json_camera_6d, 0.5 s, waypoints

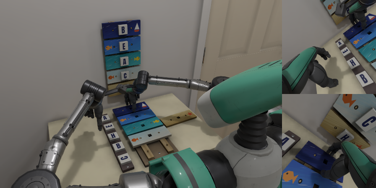R -50 61 1104, 0 86 51, -41 -46 79, 55, tips 16 11 125, 24 81 125, 6 80 125, -10 40 66, -21 39 60. L -176 108 861, 1 86 50, 41 46 -79, 73, tips 15 -3 124, 24 -90 125, 6 -91 125, -10 -40 66, -21 -39 59. Base. Camera 1617, 0 -86 -51
{"right": {"position": [-0.050, 0.061, 1.104], "rotation": [-0.913, 0.204, -0.352, -0.407, -0.463, 0.787], "gripper": 0.055, "thumb": [0.016, 0.011, 0.125], "index": [0.024, 0.081, 0.125], "middle": [0.006, 0.080, 0.125], "ring": [-0.010, 0.040, 0.066], "little": [-0.021, 0.039, 0.060]}, "left": {"position": [-0.176, 0.108, 0.861], "rotation": [0.913, -0.213, 0.348, 0.407, 0.458, -0.790], "gripper": 0.073, "thumb": [0.015, -0.003, 0.124], "index": [0.024, -0.090, 0.125], "middle": [0.006, -0.091, 0.125], "ring": [-0.010, -0.040, 0.066], "little": [-0.021, -0.039, 0.059]}, "base": [0.000, 0.000, 0.000]}

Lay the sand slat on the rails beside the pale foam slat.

{"right": {"position": [0.146, 0.072, 1.070], "rotation": [-0.903, 0.227, -0.366, -0.431, -0.459, 0.777], "gripper": 0.074, "thumb": [0.015, 0.001, 0.124], "index": [0.024, 0.092, 0.125], "middle": [0.006, 0.092, 0.125], "ring": [-0.010, 0.041, 0.066], "little": [-0.021, 0.040, 0.059]}, "left": {"position": [-0.176, 0.107, 0.860], "rotation": [0.913, -0.213, 0.348, 0.407, 0.459, -0.790], "gripper": 0.073, "thumb": [0.015, -0.002, 0.124], "index": [0.024, -0.090, 0.125], "middle": [0.006, -0.091, 0.125], "ring": [-0.010, -0.040, 0.065], "little": [-0.021, -0.039, 0.060]}, "base": [0.000, 0.000, 0.000]}
